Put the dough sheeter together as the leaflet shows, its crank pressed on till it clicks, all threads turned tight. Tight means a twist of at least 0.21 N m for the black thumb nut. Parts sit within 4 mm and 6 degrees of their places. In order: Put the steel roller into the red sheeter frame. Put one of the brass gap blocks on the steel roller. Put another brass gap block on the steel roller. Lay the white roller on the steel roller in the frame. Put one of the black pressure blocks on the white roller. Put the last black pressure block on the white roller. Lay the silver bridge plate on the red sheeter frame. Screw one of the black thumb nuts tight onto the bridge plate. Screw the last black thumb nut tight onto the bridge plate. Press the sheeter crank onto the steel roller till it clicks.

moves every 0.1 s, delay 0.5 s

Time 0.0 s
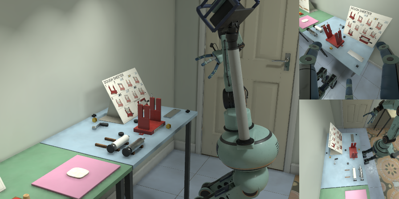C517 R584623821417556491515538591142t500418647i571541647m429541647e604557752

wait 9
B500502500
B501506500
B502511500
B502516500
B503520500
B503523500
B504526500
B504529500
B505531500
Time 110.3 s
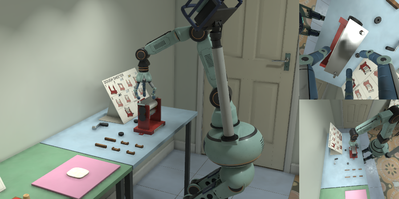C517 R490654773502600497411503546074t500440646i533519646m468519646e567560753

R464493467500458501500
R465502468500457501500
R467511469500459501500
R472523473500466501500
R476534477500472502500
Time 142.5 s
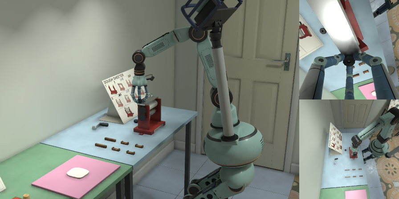C517 R484656756500600500477500403025t500480645i518510645m483511646e564561751

R500499500500555499500
R500500500500556499500i474489485m524482484
R501499500501556500500
R501499500501556500500
R500500500500557500500
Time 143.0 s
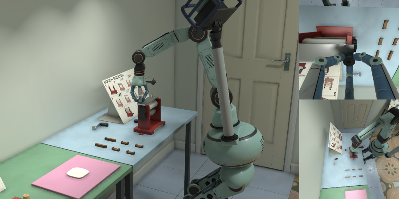C517 R484656756499600500404499473025t500480645i518510646m483511646e564560751

R500499500500555500500
R500499500500555500500
R500500500500556500500
R501499500500556500500
R501499500501556500500
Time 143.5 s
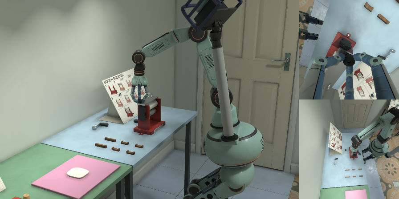C517 R484657756500600500430500571025t500480645i517510645m483511646e564561751

R500500500501557500500
R500500500500557500500
R500499500500556500500
R500499500500555500500
R500500500500553500500
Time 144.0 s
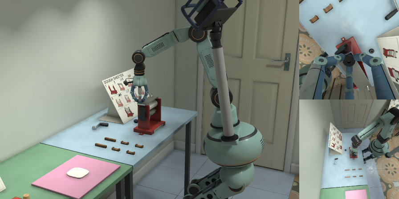C517 R484657756500600500526500597025t500480645i517510645m483511646e564560751

R500499500500533500500
R500499500501511500500
Rt500516492i478490487m522484485
R500499500500500500500t500513494i483493491m518486489
R500499500500499500500t500510496i487495494m514489493
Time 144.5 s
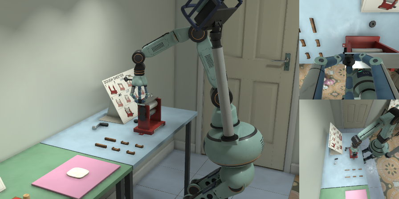C517 R484657756500600500594501535025t500480645i517510645m483511646e564560751

R500499500500497500500t500503499i495498498m505496498
R500500500500491500500t500499500i501500500m500501500
R500500500500471500500t500497500i502501500m498502500
R500500500500451500500t500496500i503502500m497502500
R500500500499443500500m498502499
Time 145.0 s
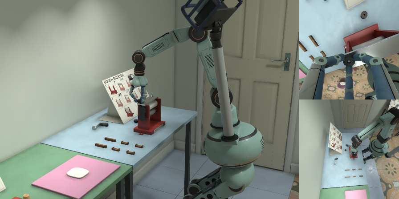C517 R484657756500600500599500516025t500479646i517510645m482510646e564560751

R500500500499442500500t500499500
R500500500500441500500t500499500i502501500m498501500
R500500500500441500500t500499500i503501500m498501500
R500500500499441500500
R500500500499441500500t500499500
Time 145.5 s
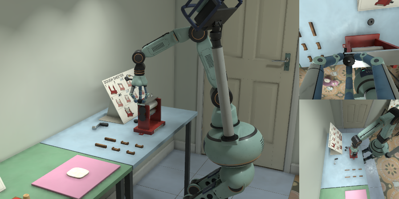C517 R484656756500600500577500564032t500475646i520512646m479512647e564560751

R500500500500441500500m499500500
R500500500500440500500
R500500500499442500500
R500500500499441500500
R500500500500441500500
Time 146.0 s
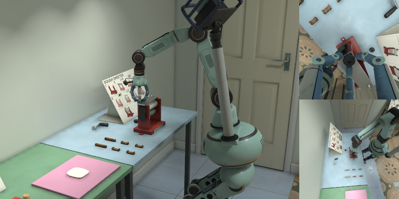C517 R484656756500600500477500597038t500474646i523514646m477514646e564561751

R500500500500441500500
R500500500499442500500
R500500500499441500500
R500500500500441500500
R500500500500441500500
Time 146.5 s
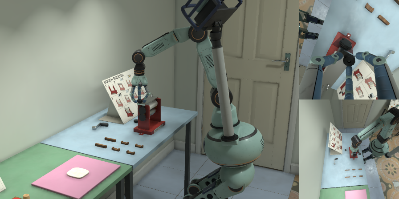C517 R484656756500600500402500521038t500473646i523514646m476514646e564560751

R500500500500441500500
R500500500500442500500
R500500500499441500500
R500500500499441500500
R500500500500442501500
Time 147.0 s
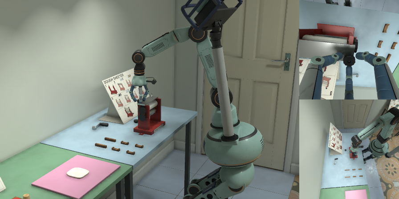C517 R484656756500600500438500422038t500473646i523514646m476514646e564561751

R500500500500442501500
R500500500500440500500
R500500500500445500500
R500500500500467500500
R500500500500488500500
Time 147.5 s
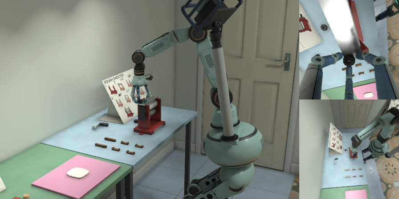C517 R484656756500600500542500409038t500473646i523514646m476514646e564560751

hold
hold
R500500500500504500500t500504500i497498500m504498500
R501500500500507500500
R501500500500509500500m504498500
